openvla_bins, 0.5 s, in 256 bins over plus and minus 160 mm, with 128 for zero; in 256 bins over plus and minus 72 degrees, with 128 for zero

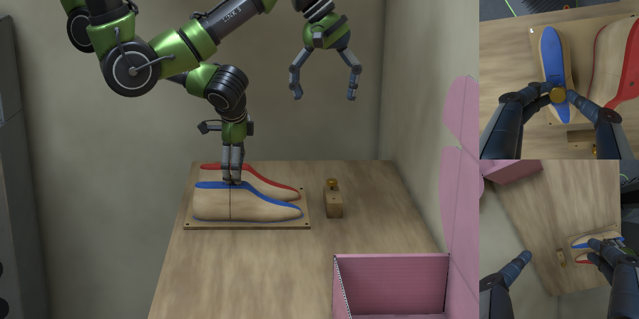R 166 -133 1313, 2 94 34, -97 -6 22, 85, tips 0 -52 146, 12 51 147, -12 51 146. L -10 38 1549, 0 95 33, 23 -32 92, 17, tips 0 17 145, 12 -16 146, -12 -17 146. Base. Camera 669, -2 -94 -34

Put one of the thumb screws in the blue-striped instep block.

128 128 128 128 128 128 172 128 128 128 128 128 128 128 128 128 128 128 128 129 187 149 4 128 128 128 128 128 128 128 128 128 128 128 128
